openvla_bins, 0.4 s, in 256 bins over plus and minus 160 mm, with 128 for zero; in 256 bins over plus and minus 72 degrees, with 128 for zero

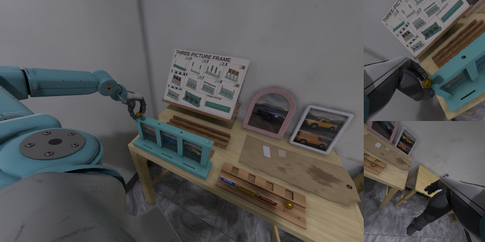R 467 332 100, 0 77 63, 77 -40 49, 96, tips 15 -12 123, 21 106 124, 4 106 125. L -205 -34 691, 0 77 63, -46 56 -69, 38, tips 16 -20 125, 21 -73 126, 4 -73 125. Base. Head 51 39. Camera 603, 0 -77 -63

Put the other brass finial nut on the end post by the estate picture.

128 128 128 128 128 128 255 128 128 128 128 128 128 128 128 128 164 125 98 128 133 132 106 128 129 128 128 127 128 128 127 128 128 128 128 128 128
